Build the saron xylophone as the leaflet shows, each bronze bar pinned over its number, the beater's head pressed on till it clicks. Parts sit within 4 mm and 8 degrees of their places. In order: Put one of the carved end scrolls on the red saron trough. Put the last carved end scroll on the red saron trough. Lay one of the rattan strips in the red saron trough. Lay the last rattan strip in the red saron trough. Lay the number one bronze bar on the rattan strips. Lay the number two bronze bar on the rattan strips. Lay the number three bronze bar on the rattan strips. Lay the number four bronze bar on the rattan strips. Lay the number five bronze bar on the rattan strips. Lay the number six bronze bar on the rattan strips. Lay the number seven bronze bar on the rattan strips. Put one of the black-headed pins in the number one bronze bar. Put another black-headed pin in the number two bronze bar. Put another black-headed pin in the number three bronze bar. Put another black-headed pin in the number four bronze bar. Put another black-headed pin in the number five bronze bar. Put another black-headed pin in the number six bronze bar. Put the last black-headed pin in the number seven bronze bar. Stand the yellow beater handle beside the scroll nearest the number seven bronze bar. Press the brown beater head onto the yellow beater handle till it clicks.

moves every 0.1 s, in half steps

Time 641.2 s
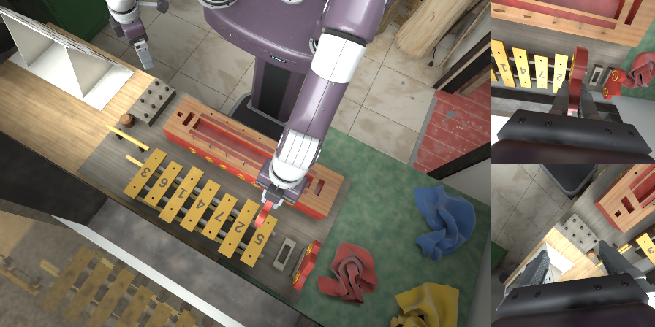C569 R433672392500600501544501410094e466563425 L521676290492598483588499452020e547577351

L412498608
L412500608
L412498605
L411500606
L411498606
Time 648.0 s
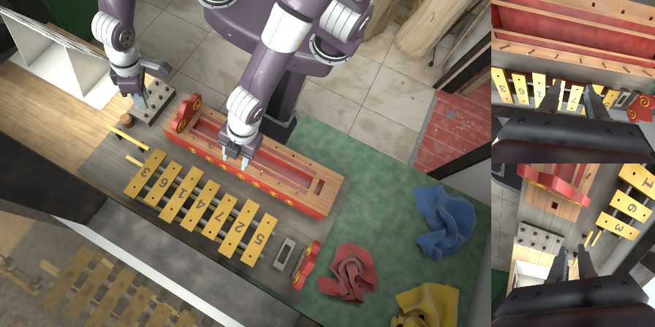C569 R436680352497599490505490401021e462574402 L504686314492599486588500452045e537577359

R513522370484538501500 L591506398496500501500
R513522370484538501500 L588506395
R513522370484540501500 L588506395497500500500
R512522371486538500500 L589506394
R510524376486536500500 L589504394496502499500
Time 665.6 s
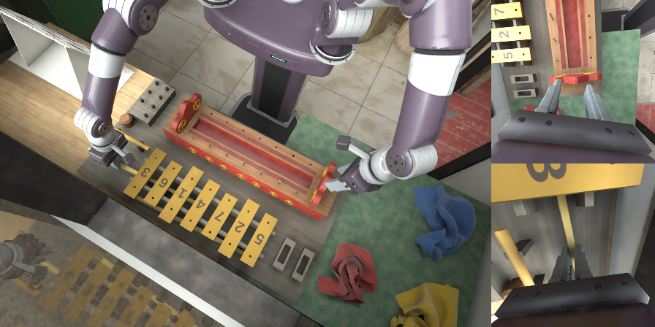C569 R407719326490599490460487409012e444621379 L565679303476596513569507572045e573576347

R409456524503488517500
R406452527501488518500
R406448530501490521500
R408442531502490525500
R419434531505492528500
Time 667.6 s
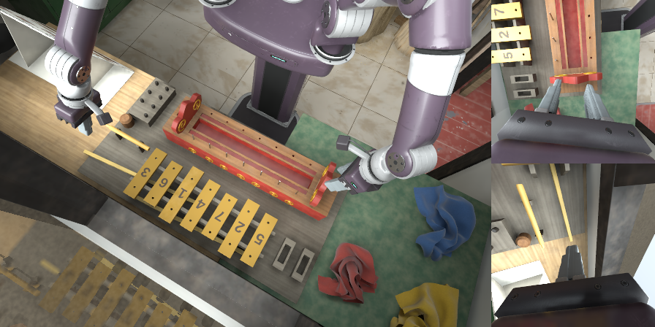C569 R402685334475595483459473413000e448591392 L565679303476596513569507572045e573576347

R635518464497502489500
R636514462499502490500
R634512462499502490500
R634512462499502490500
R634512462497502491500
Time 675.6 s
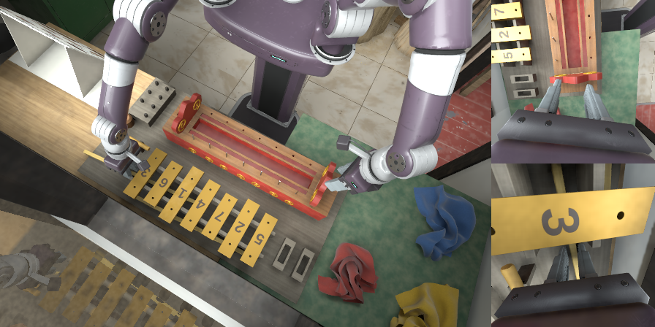C569 R419725320493598484461482410021e448624376 L565679303476596513569507572045e573576347

hold
R499498501499500501479
hold
hold
hold
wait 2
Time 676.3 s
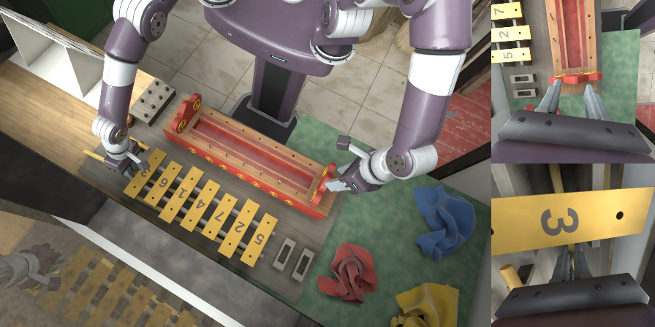C569 R419725320493598483461482410011e448623376 L565679303476596513569507572045e573576347

hold
hold
R499498504
R487494510504500499500
R474488517507498499500
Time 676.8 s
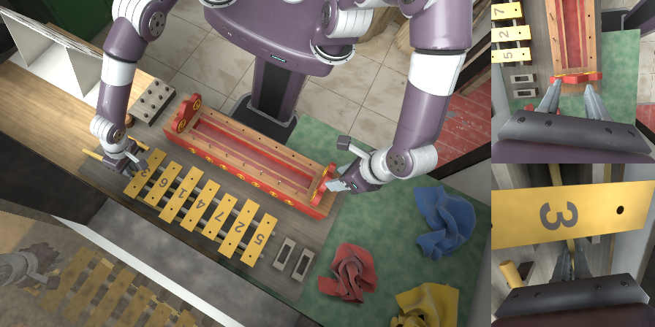C569 R417724321493599485461484409011e448624377 L565679303476596513569507572045e573576347

R454480519504496501500
R443476519501494507500
R445476518498492510500
R455478513497494511500
R467482509497496508500
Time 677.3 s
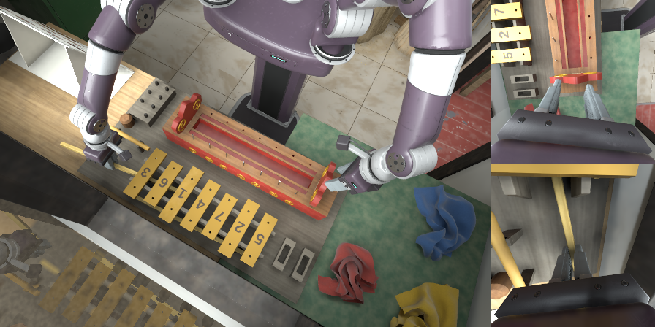C569 R404719325487598484467481408011e442621380 L565679303476596513569507572045e573576347

R482488507
R490494504499498501500
hold
hold
hold
hold
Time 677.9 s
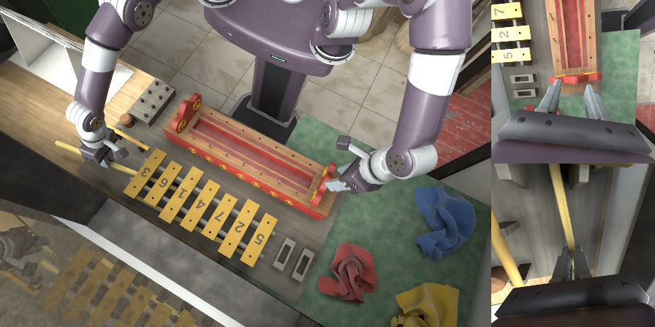C569 R402718325486598484469480407011e442620381 L565679303476596513569507572045e573576347

R486482500501496510500
R470462498504490518500
R452440499505484528500
R439428503508482537500
R433418515508484543500
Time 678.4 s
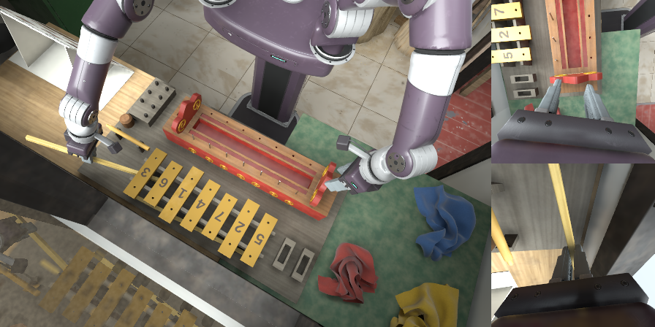C569 R391705325466593485484479403011e443615382 L565679303476596513569507572045e573576347

R435414524508488543500
R439414532506492541500
R443416536504496535500
R457414539500506514500
R475418538499514490500
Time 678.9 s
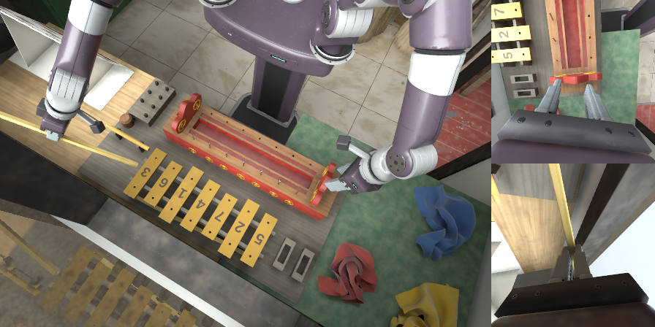C569 R377683334445582487492479403011e445601388 L565679303476596513569507572045e573576347

R509442527493518476500
R544474511491520470500
R582506493486520469500
R611530479485518467500
R628540474485516470500
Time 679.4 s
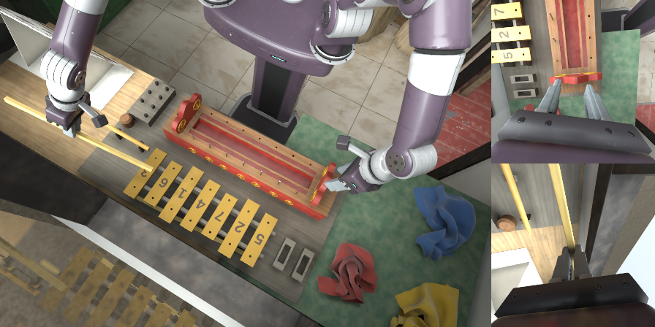C569 R395682333465593485470474408011e448593391 L565679303476596513569507572045e573576347

R635536470488516473500
R639528468492512477500
R638518464495506483500
R638512464496504487500
R638510464497504489500
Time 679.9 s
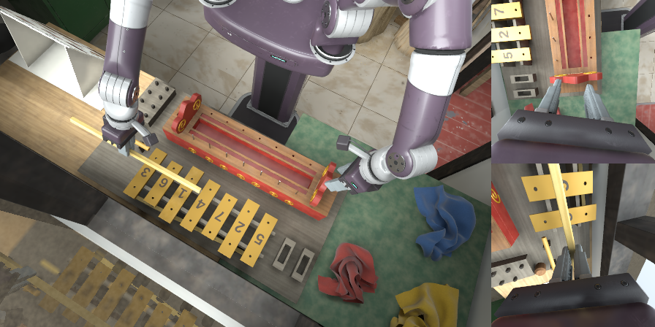C569 R430688323478596481459473413011e461591386 L565679303476596513569507572045e573576347

R638510464499502490500
R636508462499502490500
R636506462499502490500
R638508464499502490500
R638508467497502491500
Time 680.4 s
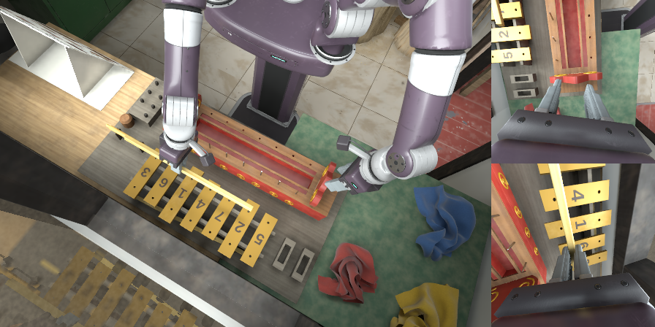C569 R466690312484597481455476414011e478594380 L565679303476596513569507572045e573576347

R636508477497502491500
R630500508497500491500
R621494544497498491500
R598490575499498493500
R575492589
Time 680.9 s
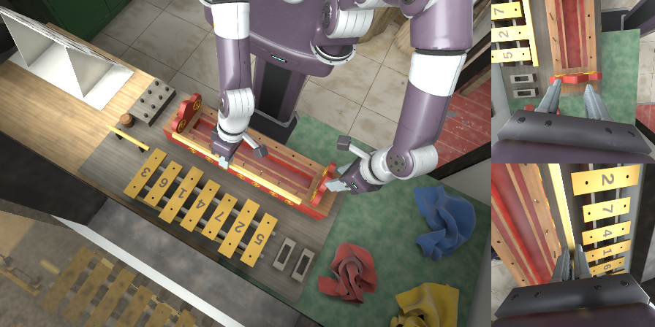C569 R496690319489597478454476415011e493590384 L565679303476596513569507572045e573576347

R553506577501500496500
R537524559
R521542533
R508552514
R500544506
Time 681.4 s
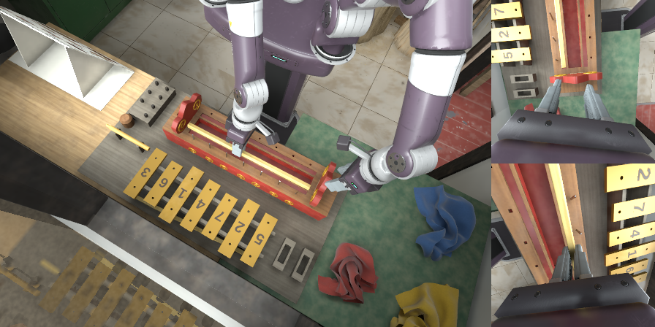C569 R503699329491597480454478414011e498590387 L565679303476596513569507572045e573576347

R499528504
R499512504
R500502503
hold
hold
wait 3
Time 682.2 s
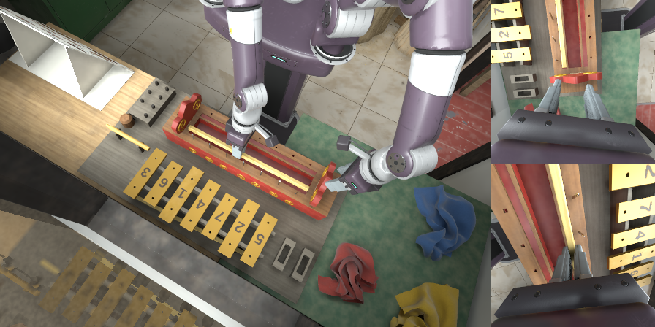C569 R503702329491597479454477414011e498593385 L565679303476596513569507572045e573576347

R500498497499500499500
R503500492
R503504494
R500508500
R500508503
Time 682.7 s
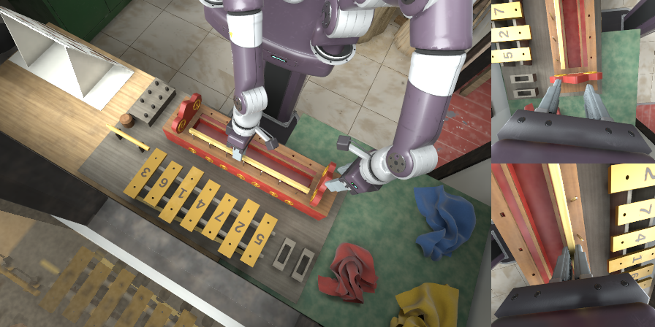C569 R503703328491597479453477415011e498594384 L565679303476596513569507572045e573576347

R499506504
R499504504
hold
R497500506
R497500508
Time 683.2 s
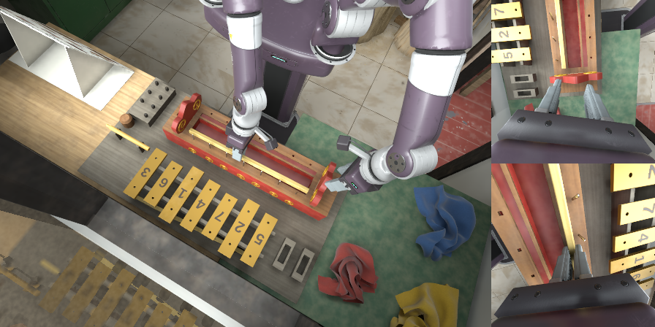C569 R503705328491597479453477414011e498595384 L565679303476596513569507572045e573576347

R498500507500498500500
R499500504501498501500
R500500503
R500502503504500501500
R500502503506500500500
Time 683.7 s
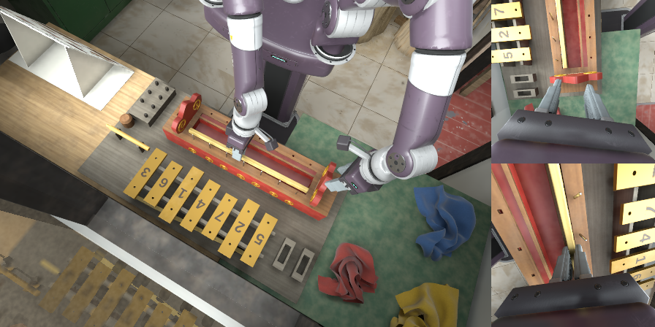C569 R503705329491598481454479414011e499595384 L565679303476596513569507572045e573576347

R500504503507500499500
R499504501511500497500
R499506501518500493500
R499508501521500490500
R497508500520500489500
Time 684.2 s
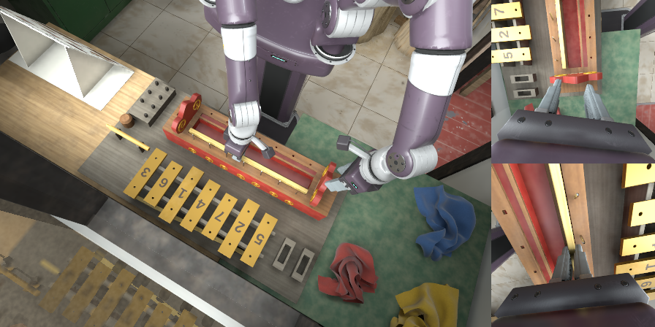C569 R503706329498600496453496412011e497598380 L565679303476596513569507572045e573576347

R497508500511500495500
R499506501
R499504501499500501500
R499502501
R499500501
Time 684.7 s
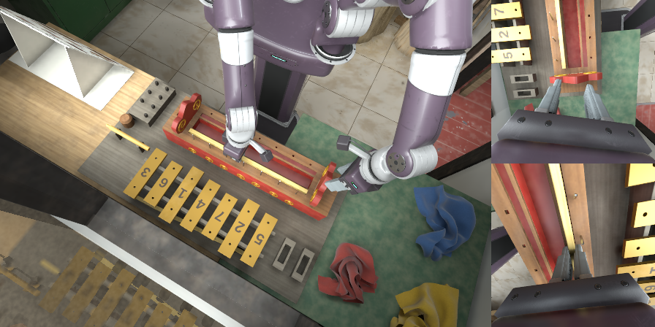C569 R503706329500600500453500412011e495600378 L565679303476596513569507572045e573576347

hold
hold
R499500501499500499515
R499496501
R499480501
R497460500
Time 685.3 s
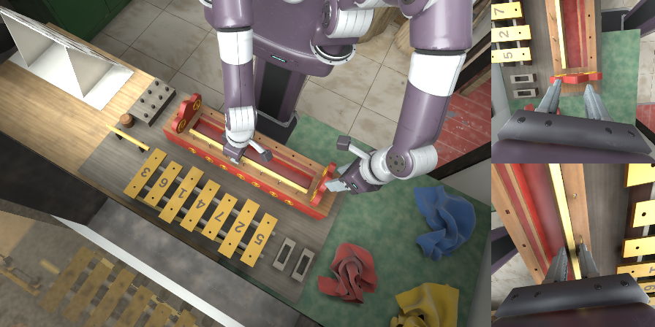C569 R503704328500600499453500412026e495599378 L565679303476596513569507572045e573576347

R487446498496496501500
R470444495491490503500
R438460485483478503500
R406478475475468502500
R383488469467460504500
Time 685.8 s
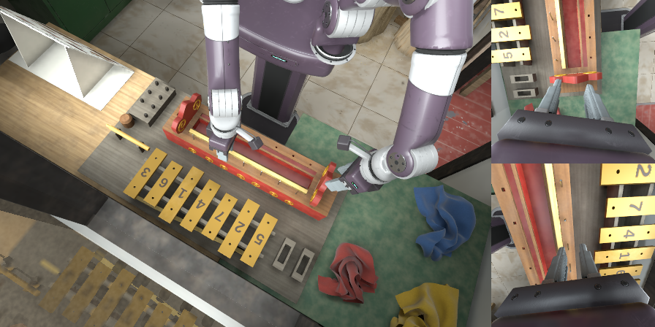C569 R491694325500599487466488407026e488590384 L565679303476596513569507572045e573576347

R373488467463456505500
R373486467463456505500
R376484467463458505500
R376484467463458505500
R376486467463458505500
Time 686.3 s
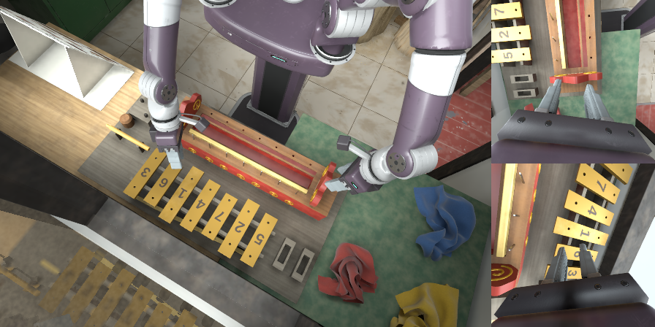C569 R458691316507590458505457410026e468591389 L565679303476596513569507572045e573576347

R376484467463456505500
R373482467460456505500
R373484467460456505500
R373488467460456505500
R393508473465462504500
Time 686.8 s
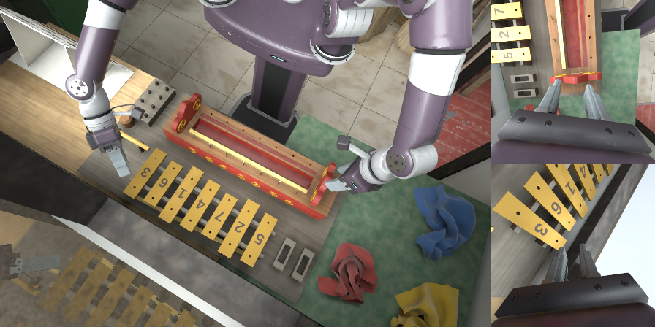C569 R425687307525573437539432438026e446610392 L565679303476596513569507572045e573576347

R418538482472472502500
R452558491483482503500
R480562497
R496550499
R501536501497502500500
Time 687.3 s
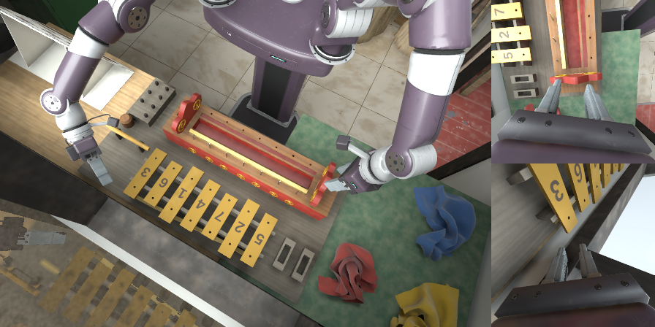C569 R413700304534565432549426453026e435632390 L565679303476596513569507572045e573576348

R501520501
hold
R501498501500500500500
hold
hold
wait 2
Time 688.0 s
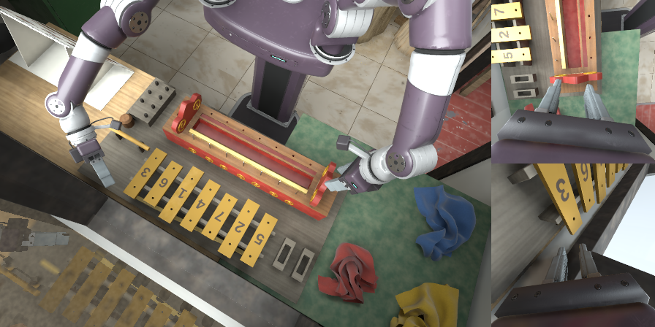C569 R413702304534565432549426454026e435634390 L565679303476596513569507572045e573576347

R501498501500500500540
R501498501500500500540
R500498503500500500540
R500498503500500500510
hold
hold
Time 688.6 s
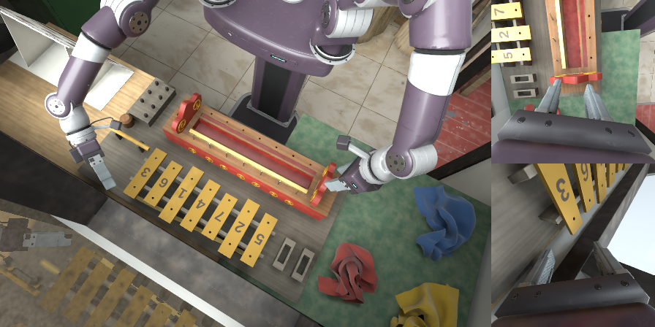C569 R413702304534565432549426454075e435634390 L565679303476596513569507572045e573576347

R504500499
R516508490499498499500
R527518482497496497500
R533524476497496497500
R534524475499496499500
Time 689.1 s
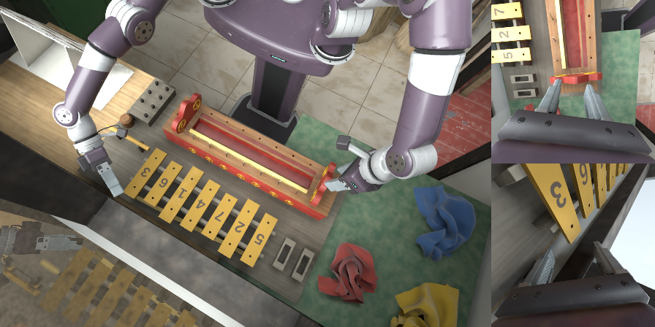C569 R418707300537563432548425456075e437639388 L565679303476596513569507572045e573576347

R539520477499496499500e514518480
R538518479497496500500e513510479
R537514481500496500500
R534512484501496501500
R528510486501496501500
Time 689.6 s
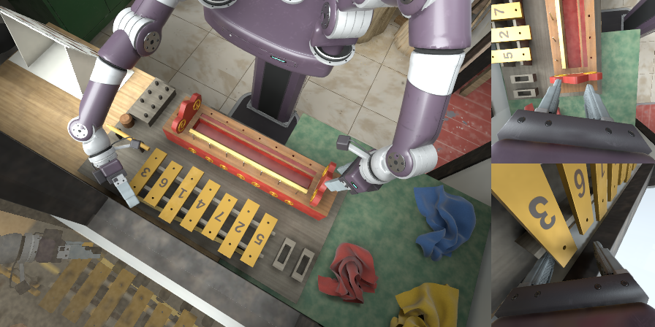C569 R428711294539564434550425458075e440642383 L565679303476596513569507572045e573576348

R523510492
R513510496500498500500
R506506500
R503506503
hold
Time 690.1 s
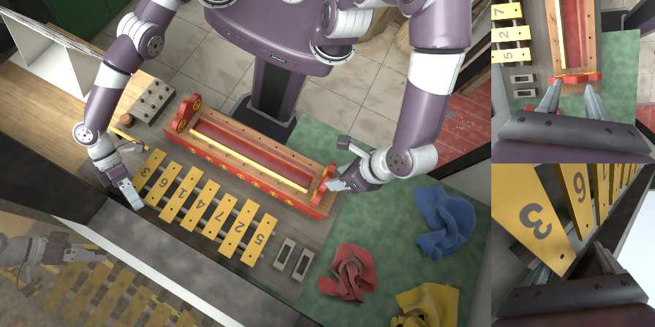C569 R430713293540564434551425458074e442645382 L565679303476596513569507572045e573576348

hold
R493504510499502499500
R483504514497504497500
R474502519496506496500
R473502521496506496500
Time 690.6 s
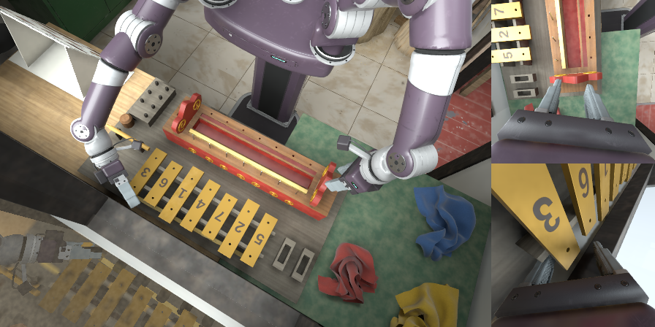C569 R427713295539561431549423459074e440645383 L565679303476596513569507572045e573576348

R467502524496506499500
R464504523497508500500
R463504525499508499500
R466504525499508499500
R461504526499508499500
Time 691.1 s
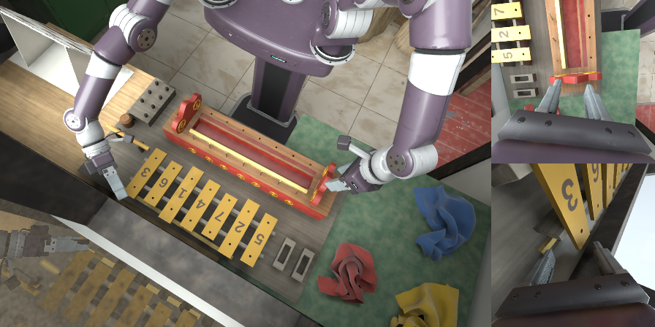C569 R418712300535559427545421458074e436644387 L565679303476596513569507572045e573576348

R457504528499508499500
R456502529496508499500
R456502529496510499500
R459502526497510500500
R463504525499508501500
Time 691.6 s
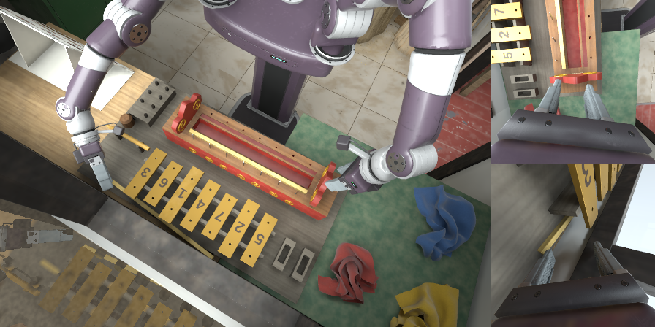C569 R408712305531556423541419458074e432645392 L565679303476596513569507572045e573576348

R461504523499508501500
R460504525500510503500
R457504528501512504500
R459504526500510506500
R469496519499508504500
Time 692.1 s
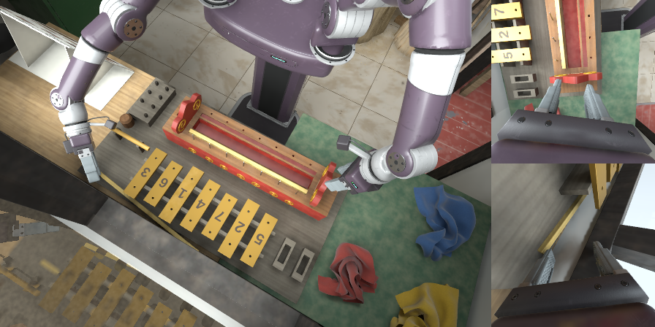C569 R397712311522556420539420455074e429644396 L565679303476596513569507572045e573576348

R481488512500506503500
R491478508506506500500
R500474506511508497500
R504468504516512493500
R506468506520512492500
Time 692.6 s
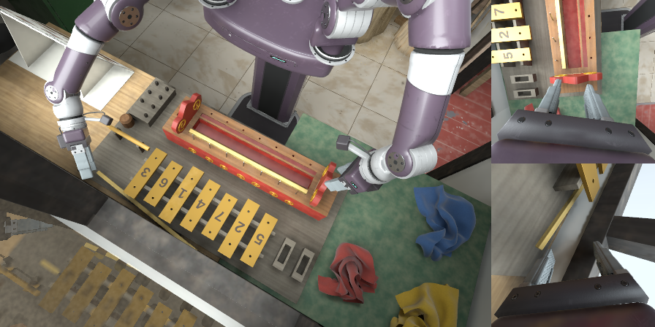C569 R396706313518562423533423445075e429636397 L565679303476596513569507572045e573576348

R503472506520512492500
R501476504517510495500
R501482504513508496500
R503486503509504497500
hold
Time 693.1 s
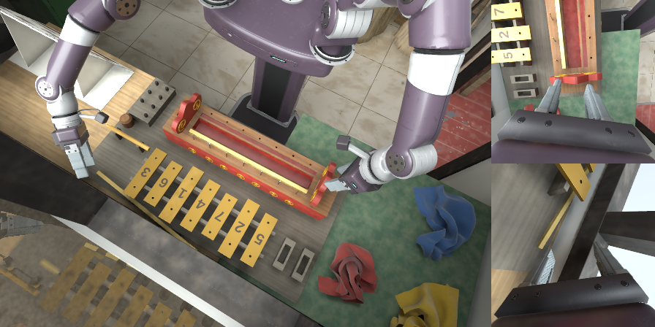C569 R396702313515570430525429434075e431626395 L565679303476596513569507572045e573576348

R503496503501500499500
R500498503
hold
hold
R501498501
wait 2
R504500501504510499460
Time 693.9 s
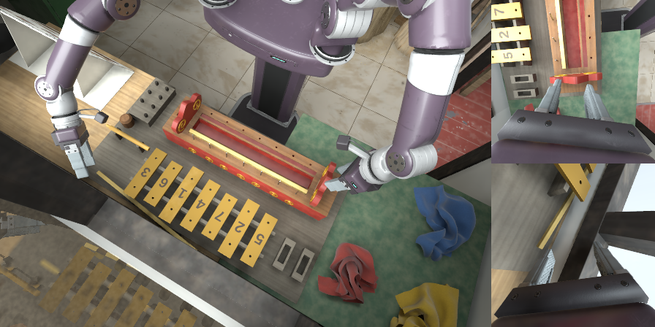C569 R396702313516570430525429434075e431626395 L565679303476596513569507572045e573576348

R508502503511520497460
R511506503520534495460
R517510503528546492487
R521510505536554491500
R524510505537560489500
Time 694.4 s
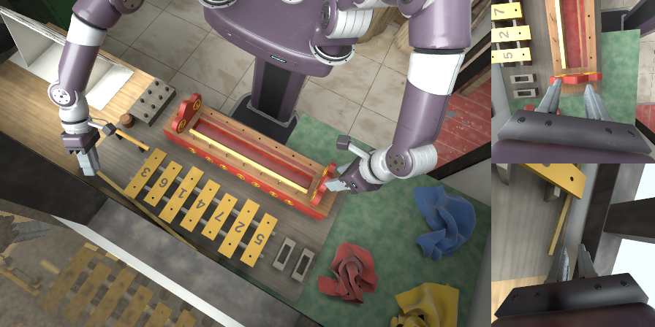C569 R400704314499582443496443418022e437617390 L565679303476596513569507572045e573576348

R524510505537560489500
R525512506535558491500
R525514503533554493500
R528516498528546495500
R530524488520532497500
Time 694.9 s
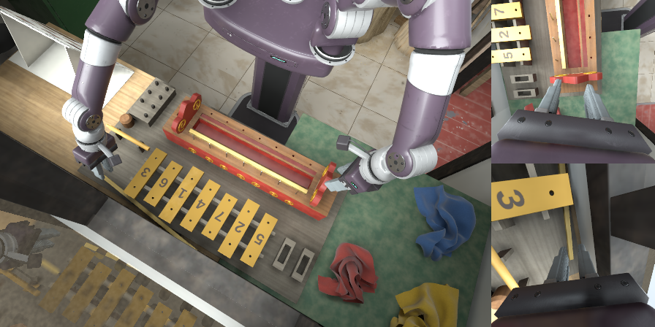C569 R406708313486596474450471419022e445616379 L565679303476596513569507572045e573576348

R530528479510518499500
R524526482504508499500
R516516488
R507506496
R503500500
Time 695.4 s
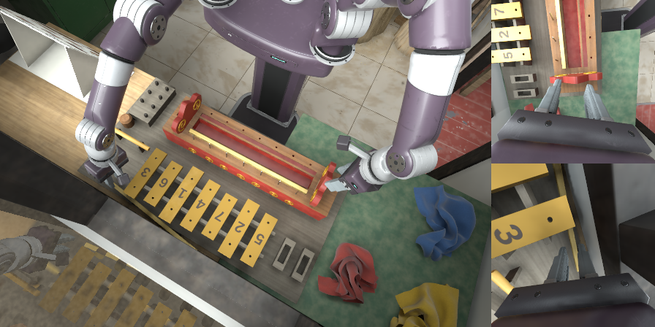C569 R412714309485597480442476422022e448624375 L565679303476596513569507572045e573576348

hold
hold
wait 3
R500510497
R502524493501500501500
R503534492
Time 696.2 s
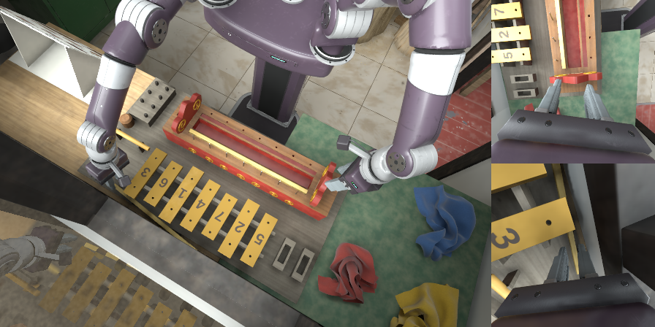C569 R412716308485597481443476422022e449628374 L565679303476596513569507572045e573576348

R503534492
R500530492
R499526496
R499520499
R497512500
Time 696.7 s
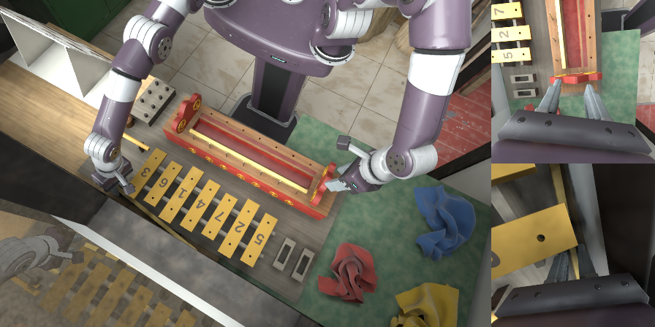C569 R412724306485597481443476422022e449638373 L565679303476596513569507572045e573576348

R499506501
hold
hold
R500502503500500500479
R500500503
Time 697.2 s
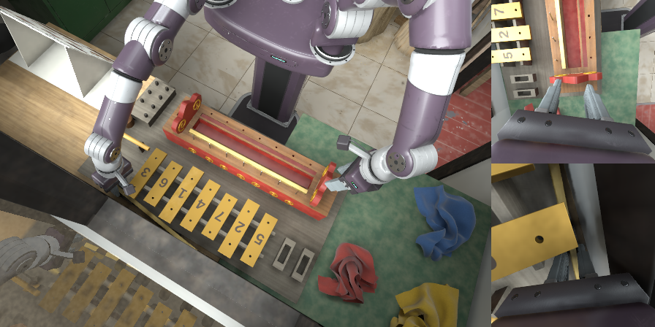C569 R412724306485597481443476422012e449640373 L565679303476596513569507572045e573576348

R499500501
hold
hold
R499500504
R486494514500500500500
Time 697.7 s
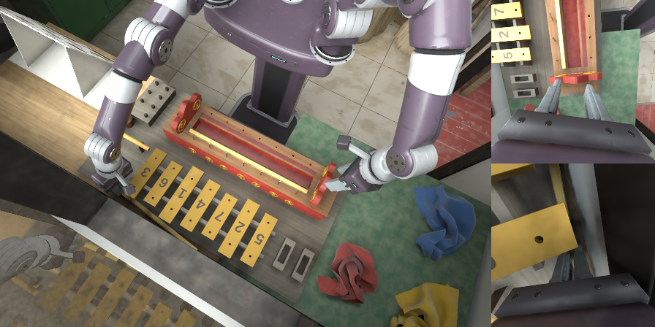C569 R412724306485597481443476421011e449640373 L565679303476596513569507572045e573576348

R471486525500498500500
R451478533501490501500
R439474537503484506500
R439472534503484509500
R449472528503486509500
